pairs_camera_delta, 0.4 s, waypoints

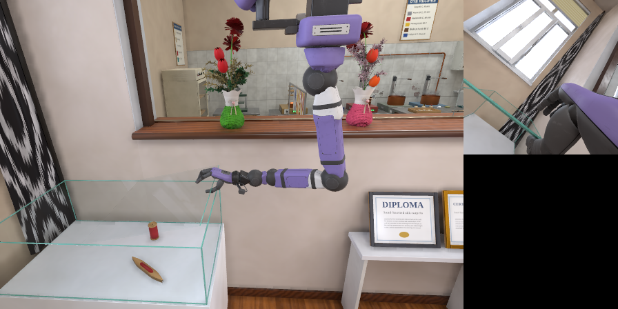R -127 140 1120, -77 57 28, -63 -74 -24, 48, tips 15 17 121, 21 80 123, 4 80 123, -12 81 119, -27 82 106. Base. Camera 1568, -3 -93 -36

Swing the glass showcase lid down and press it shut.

position x=+13 y=+45 z=+16 rotation rx=+0.0 ry=+0.1 rz=-0.6 grip=-15 thumb thumb_x=-1 thumb_y=+7 thumb_z=-2 index index_x=+0 index_y=+0 index_z=+0 middle middle_x=+0 middle_y=+0 middle_z=+0 ring ring_x=+0 ring_y=-1 ring_z=+0 | base forward=+0 left=+0 turn_left=+0.0
